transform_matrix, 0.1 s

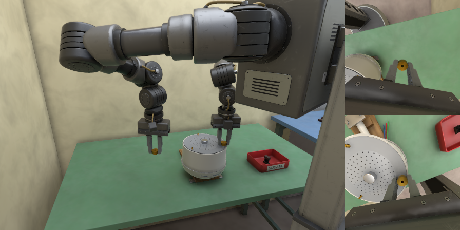R 277 10 177, 0 0 -100, -60 -80 0, 26. L 377 295 197, 0 0 -100, 76 65 0, 25. Base. Camera -210 676 596, 73 -58 -35, -62 -78 0
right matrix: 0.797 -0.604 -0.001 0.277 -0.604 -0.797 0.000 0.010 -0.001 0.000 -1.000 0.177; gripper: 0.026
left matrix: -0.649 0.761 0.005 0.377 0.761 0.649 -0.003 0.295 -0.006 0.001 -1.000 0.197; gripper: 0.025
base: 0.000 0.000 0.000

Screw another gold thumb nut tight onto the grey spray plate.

right matrix: 0.405 -0.914 -0.001 0.276 -0.914 -0.405 0.001 0.011 -0.001 0.000 -1.000 0.177; gripper: 0.000
left matrix: -0.649 0.761 0.005 0.376 0.761 0.649 -0.003 0.295 -0.006 0.002 -1.000 0.198; gripper: 0.000
